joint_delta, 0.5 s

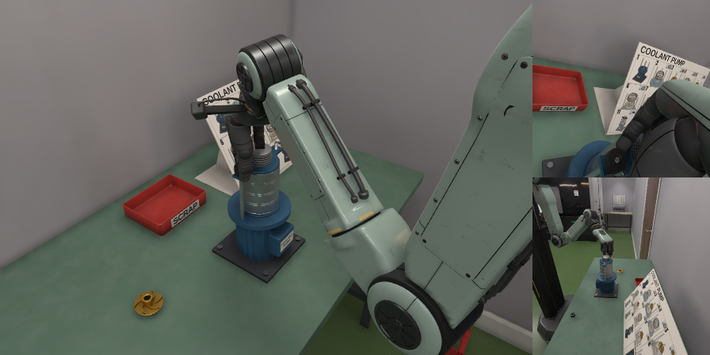R joints 12 1 130 -15 -96 19, 511 -126 266, 0 0 -100, 80 -60 0, 18, tips 20 31 148, 20 83 150, 8 53 90, -13 48 79. Torso joints 755. Camera 85 327 678, 51 -63 -58, -77 -63 1

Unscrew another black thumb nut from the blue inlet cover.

R499501496500503501494t500504500i500495500m500500500r500501499
